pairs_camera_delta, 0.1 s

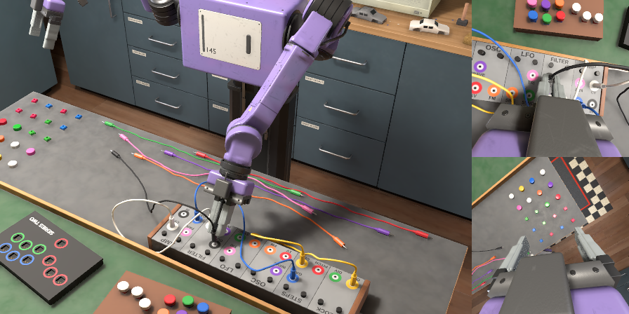R -554 -341 1594, -34 87 36, -60 -49 63, 94. L -42 159 1237, -28 95 11, -87 -30 39, 10. Base. Camera 972, 0 -79 -62

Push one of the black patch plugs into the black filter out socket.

R: position x=+0 y=+0 z=+0 | L: position x=+0 y=+6 z=+6 rotation rx=+0.1 ry=+0.1 rz=+0.0 grip=-10 | base forward=+0 left=+0 turn_left=+0.0
